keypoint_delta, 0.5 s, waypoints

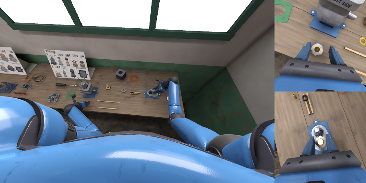R 173 784 463, -51 85 12, 23 0 97, 38. L -504 821 348, -8 82 57, 99 0 14, 62. Base. Head 5 60. Camera 860, 0 87 50, 100 0 0

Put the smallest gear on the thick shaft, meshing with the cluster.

R500512499508499536492499464 L500500500 B500500500 E500499
